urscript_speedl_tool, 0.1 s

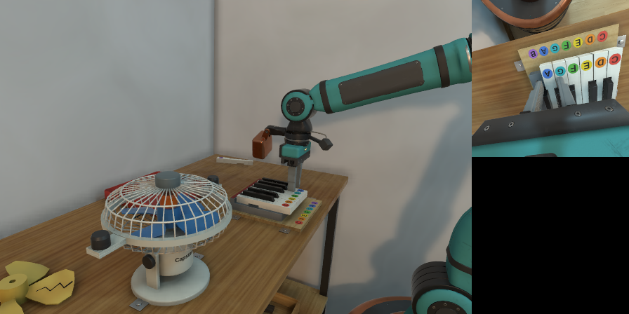R 171 312 849, 0 100 0, -49 0 -87, 29. Camera 373, 1 27 96, 100 -2 0

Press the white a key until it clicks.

speedl(in_tool([-0.009, -0.001, -0.035, 0.00, 0.00, 0.00]), a=5)
rq_move(189)
